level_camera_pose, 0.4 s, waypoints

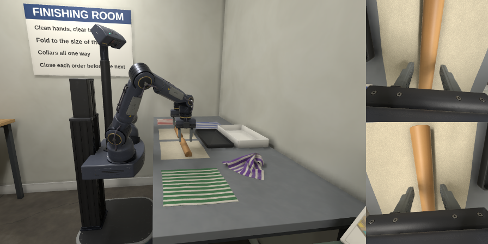R 19 347 1070, 1 100 0, 99 -1 15, 52. L -29 347 1383, 0 100 1, -99 0 -15, 52. Base. Camera 401, 0 22 97, 100 -1 0
R505587517501600500599499515052 L493587596500600501401500485052 B500500500

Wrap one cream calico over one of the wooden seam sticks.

R510582540501600500599499515044 L498583605500600501401500485044
